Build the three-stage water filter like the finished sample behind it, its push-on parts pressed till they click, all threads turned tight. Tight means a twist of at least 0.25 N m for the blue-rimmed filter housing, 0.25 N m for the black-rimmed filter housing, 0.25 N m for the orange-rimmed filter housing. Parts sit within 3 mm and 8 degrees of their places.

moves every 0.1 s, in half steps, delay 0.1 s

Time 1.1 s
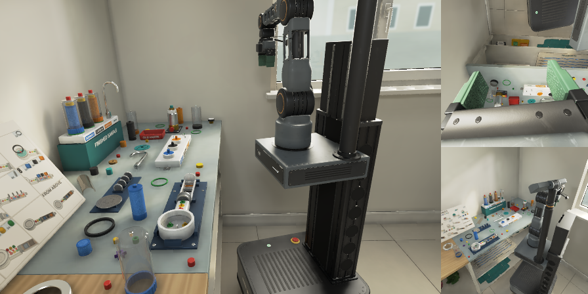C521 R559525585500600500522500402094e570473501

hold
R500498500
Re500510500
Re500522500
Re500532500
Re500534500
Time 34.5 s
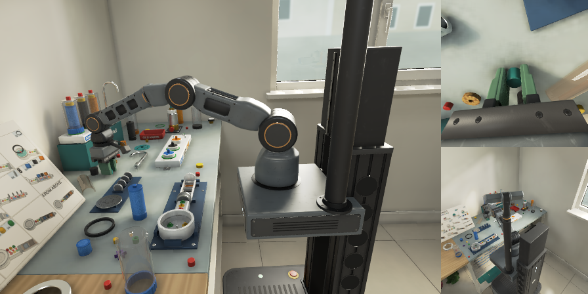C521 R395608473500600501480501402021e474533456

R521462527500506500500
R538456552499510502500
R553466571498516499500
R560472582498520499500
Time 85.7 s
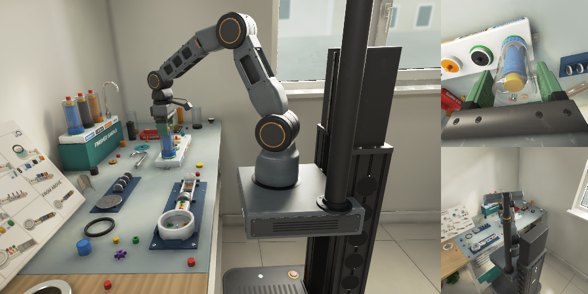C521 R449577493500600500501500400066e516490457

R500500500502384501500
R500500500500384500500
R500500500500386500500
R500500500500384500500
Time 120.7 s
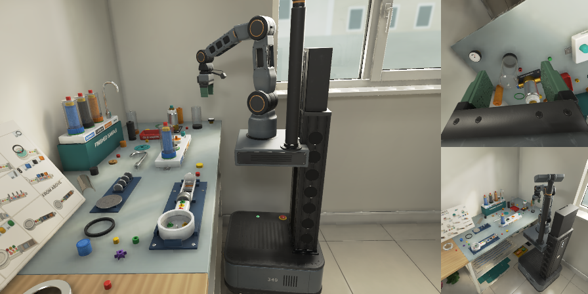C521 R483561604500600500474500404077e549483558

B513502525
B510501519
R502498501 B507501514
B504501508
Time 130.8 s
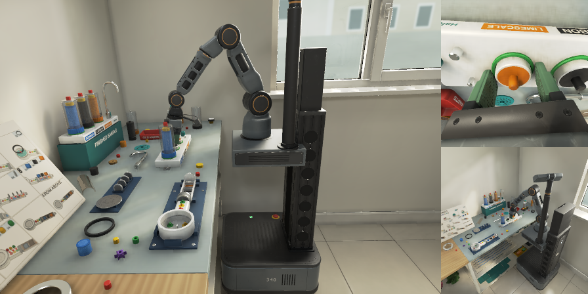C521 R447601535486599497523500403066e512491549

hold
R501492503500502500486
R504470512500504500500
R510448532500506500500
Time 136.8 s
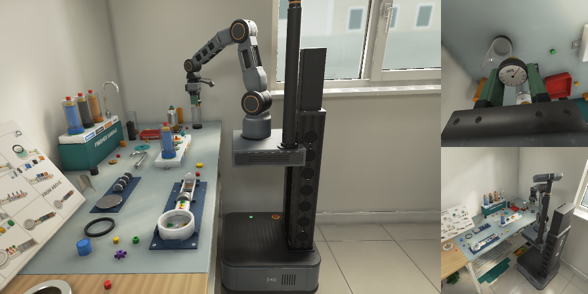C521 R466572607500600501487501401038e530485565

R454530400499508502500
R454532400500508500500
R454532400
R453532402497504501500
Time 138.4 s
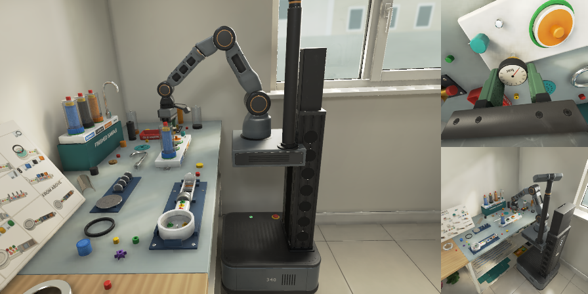C521 R441593552500600500484500401038e508492555

R504506500
R503510499
R500514500
R500516500
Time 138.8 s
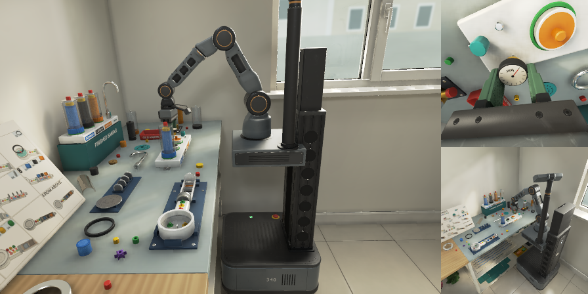C521 R441594552500600500484500401038e508492555

R500516500
R500516500
R500518500
R500516500
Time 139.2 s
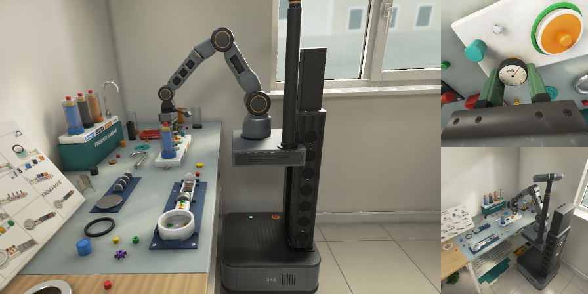C521 R441598552500600500484500401038e506493555

R500516500
R500524500
R500528500
R499528502
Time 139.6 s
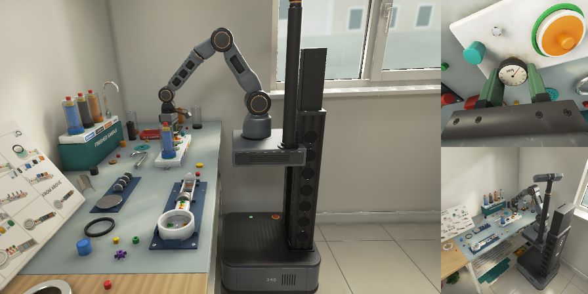C521 R442599552500600500484500401038e505493555

hold
hold
hold
R499514502
R499502502501500503515
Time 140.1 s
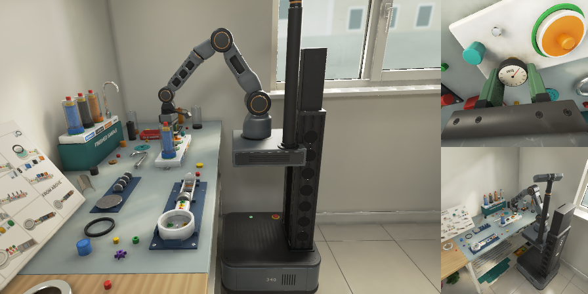C521 R442599552501600500484500401038e505494555

R499500502
hold
R499498502
hold
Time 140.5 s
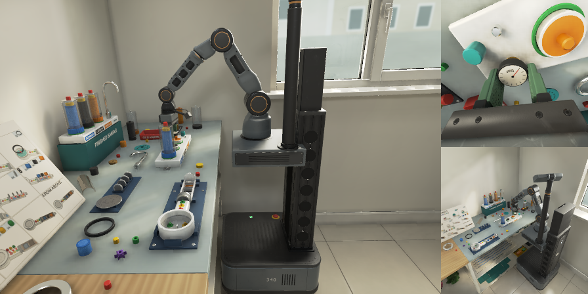C521 R441599552500600500484500401044e506493555

R500498500500500500500
R500496500
R497474501
R493448503500500500507
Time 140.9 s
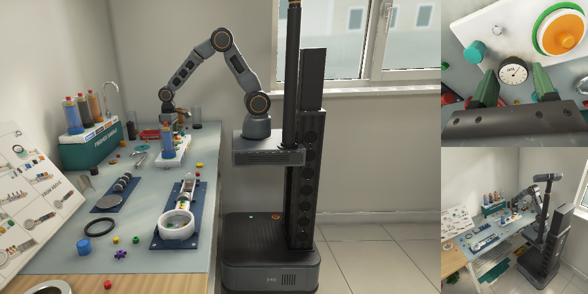C521 R441598552500600500484500401053e506493555

R476426511499498502500
R454418521500496504500
R434420530500492507500
R423430532502488508500
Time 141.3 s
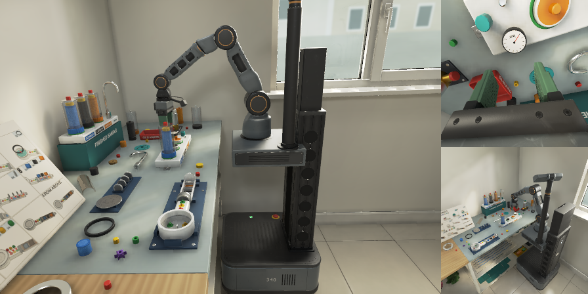C521 R435583555498600500485499401060e510491556

R418434536501484510500
R416436537503480511500
R417434538504478512500
R418436536506476513500
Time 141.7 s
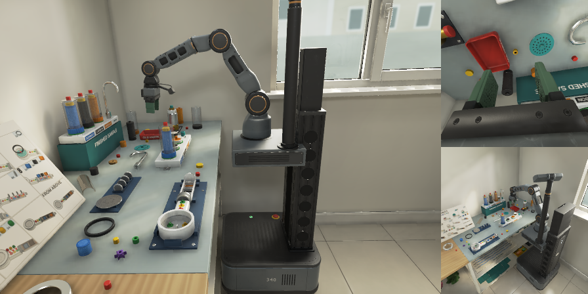C521 R418569563491600500498500400060e504494558

R418436536506476513500
R416442537504478512500
R417474535500480512500
R423516532497482512500
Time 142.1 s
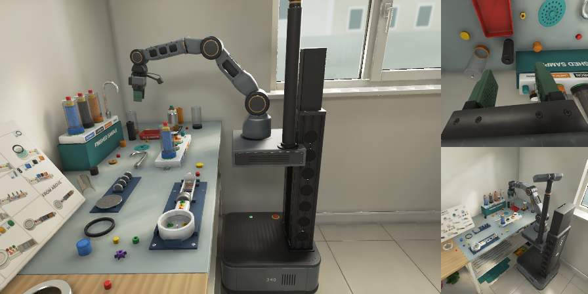C521 R400556570482598501514504401060e495501561

R441562522494488510500
R458590514493492507500
R470600510
R476594508498498503500
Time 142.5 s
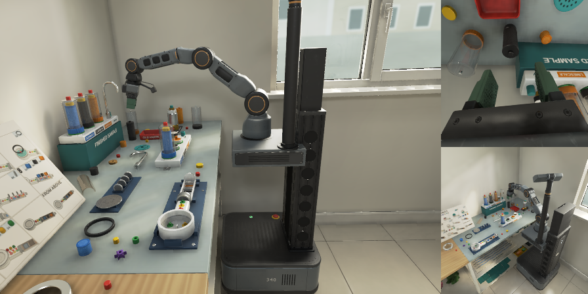C521 R389569575477597495523501403060e485511565

R482576506
R490552505
R495528504
hold
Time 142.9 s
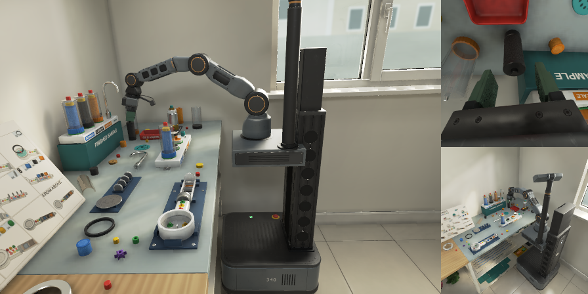C521 R386583576476597494523500403060e480517566

hold
hold
R498516499498502499500
R495532497
R490544496
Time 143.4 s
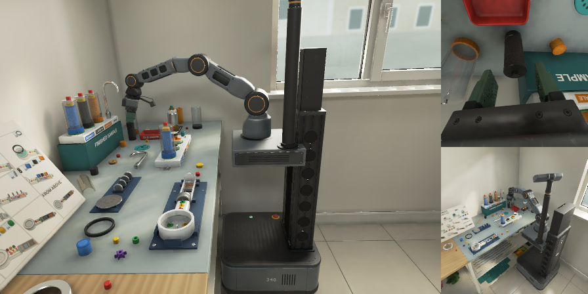C521 R386585576476597494523500403060e480518566

R488544497
R491538499
R494528499
R497514498
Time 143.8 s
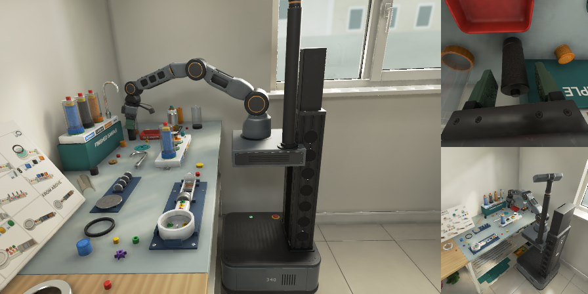C521 R384594576477597494522499402060e477523566

hold
hold
R500500500500500500466
hold
hold
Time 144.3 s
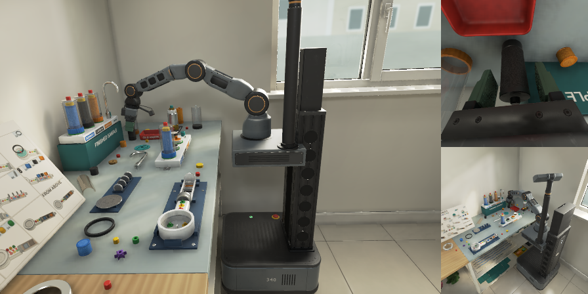C521 R383595575476597494522499402060e476524566

hold
hold
hold
hold
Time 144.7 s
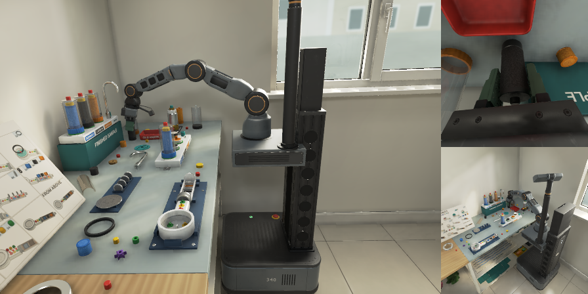C521 R383595575476597494522499402038e476524566

hold
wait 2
R503472499
R504442498
R505410496
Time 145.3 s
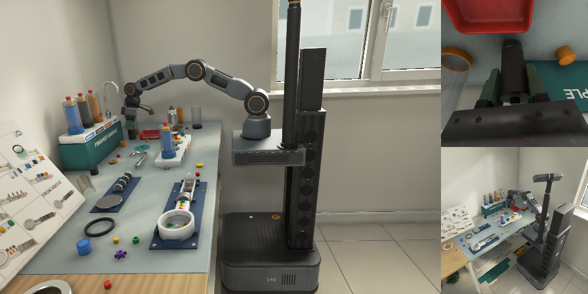C521 R384592575476597494522499402037e476524566

R507394493
R509384494500498500500
R511384493
R511386490501498498500
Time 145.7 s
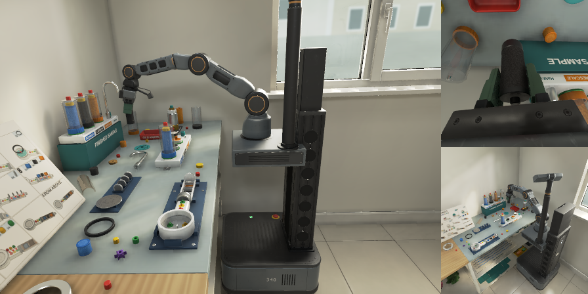C521 R385570574476597494523499403037e480517565

R512386489503500499500
R521390482506500499500
R531394477506500499500
R543406465507500500500
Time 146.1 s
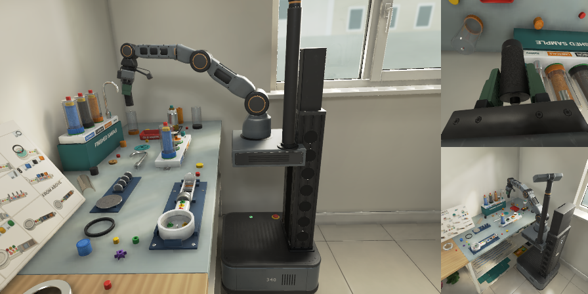C521 R389547571477597496523502403037e483514564

R551426456507500500500
R559468447
R563512440
R570544437498498499500
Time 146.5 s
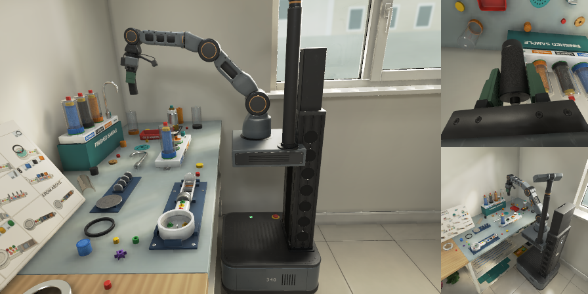C521 R399536562477597500523506403037e492503559

R574552435
R576554432497498501500
R576556432496498500500
R576556432496496500500
